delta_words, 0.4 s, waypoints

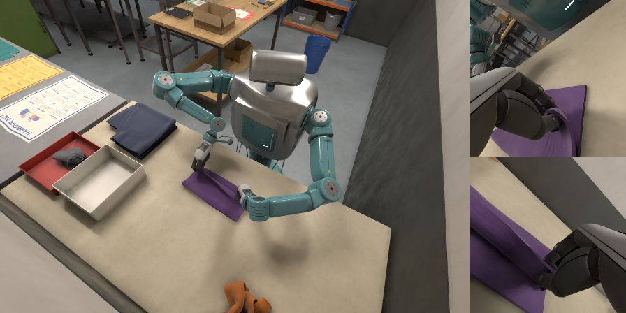R -101 850 579, -16 95 -26, -52 -31 -80, 0, tips 15 42 123, 20 56 125, 4 54 125. L 88 850 429, -18 98 8, 19 11 -97, 0, tips 19 -43 123, 23 -57 125, 5 -51 122. Base. Camera 1684, 6 79 61, 100 -7 0

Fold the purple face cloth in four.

R down 1 away 1 tipaway 1t503519492i500485494m500494497 L right 2 up 1 away 3 tipnear 4 cw 11 tipleft 8t499483492i497515494m500500500 B500500500
